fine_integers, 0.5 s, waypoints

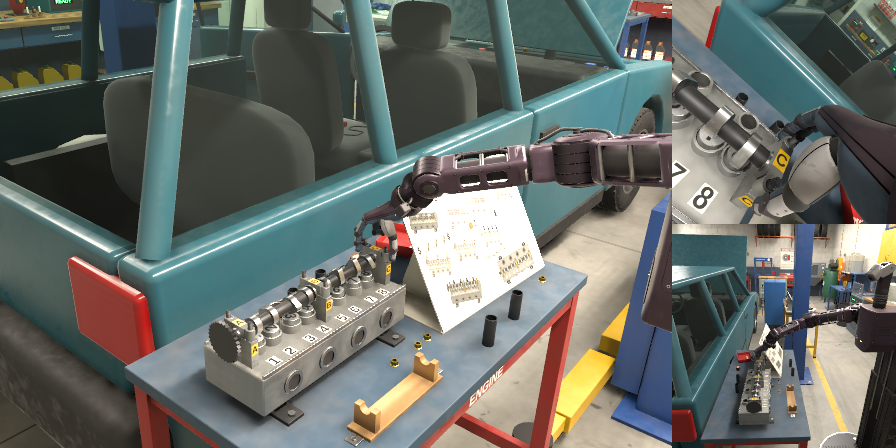R 670 -182 964, 0 5 -100, 100 5 1, 63, tips 12 0 104, 20 76 106, 5 75 105, -8 34 51, -18 34 46. Base. Camera -20 786 1559, 58 -70 -41, -77 -64 2
66999,-18214,96358,-21433,-22543,-582,6278,1236,16,10417,2038,7606,10599,518,7502,10537,-820,3439,5119,-1756,3387,4639,0,0,0

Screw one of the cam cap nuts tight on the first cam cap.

66990,-18197,96325,-21429,-22543,-579,7766,1223,-595,10421,2038,8406,10599,518,8502,10537,-814,3369,5447,-1794,3383,4887,11,12,2
